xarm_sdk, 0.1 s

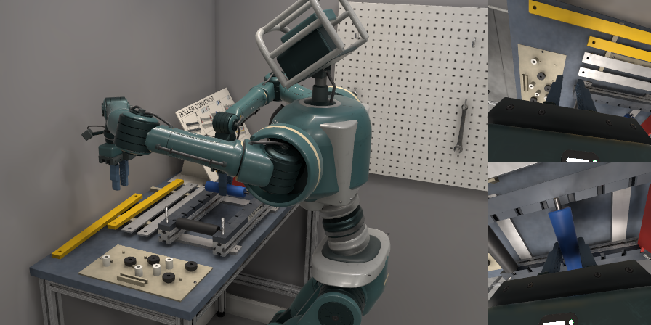R 343 -131 906, 0 0 -100, 0 -100 0, 31. L 538 127 986, 0 1 -100, -1 -100 -1, 26. Base. Camera -354 1345 1586, 37 -86 -34, -92 -40 1
right.set_servo_cartesian([343.3, -130.7, 905.7, 179.8, 0.3, -0.1])
right.set_gripper_position(238)
left.set_servo_cartesian([538.4, 127.3, 986.2, -179.6, -0.2, -0.5])
left.set_gripper_position(204)
base.move(0.0, 0.0, 0.0)

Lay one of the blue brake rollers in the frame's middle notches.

right.set_servo_cartesian([344.1, -106.7, 891.9, 180.0, 0.2, -0.1])
right.set_gripper_position(0)
left.set_servo_cartesian([538.4, 127.1, 986.7, -179.6, -0.1, -0.5])
base.move(0.0, -0.2, 0.0)
